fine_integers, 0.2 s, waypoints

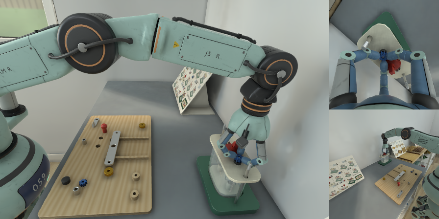R 686 -77 149, 1 1 -100, -38 92 0, 17, tips 0 -20 132, 14 7 132, -13 7 132. Base. Camera 442 -410 492, 9 86 -49, 100 -8 4
68649,-7703,14923,-6116,30720,80,1724,0,-1956,13233,1364,695,13209,-1326,702,13185,0,0,0

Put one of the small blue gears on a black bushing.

68651,-7704,15020,-6120,30726,72,2185,0,-2256,13233,1664,895,13209,-1626,902,13184,4,1,0
